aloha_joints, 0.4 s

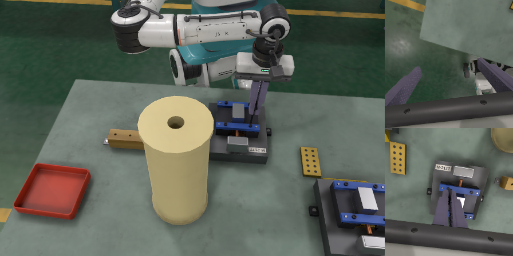R joints 93 33 -86 102 94 -96 95, 441 -119 159, 0 -1 -100, -42 -91 1, 4. L joints -20 124 33 103 123 -91 29, 398 363 293, 0 0 -100, 0 -100 0, 128. Torso joints 287. Base. Camera 952 -484 790, -61 22 -76, 34 94 0
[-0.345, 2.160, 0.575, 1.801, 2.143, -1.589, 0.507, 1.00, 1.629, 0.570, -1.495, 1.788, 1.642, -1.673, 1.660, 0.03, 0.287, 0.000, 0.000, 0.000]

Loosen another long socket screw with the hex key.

[-0.346, 2.161, 0.575, 1.800, 2.143, -1.589, 0.506, 1.00, 1.599, 0.572, -1.503, 1.795, 1.610, -1.646, 1.552, 0.00, 0.287, 0.000, 0.000, 0.000]
